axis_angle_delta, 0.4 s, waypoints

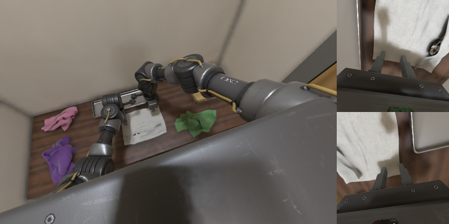R 553 -78 42, 0 0 -100, 100 -1 0, 32. L 527 98 37, -1 0 -100, -100 1 1, 40. Base. Camera 110 -21 820, 43 -16 -89, -34 -94 0

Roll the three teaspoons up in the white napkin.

right position: 0.0 0.0 0.0
left position: 2.8 0.8 0.3; rotation: -0.44 -0.18 0.88 0.1
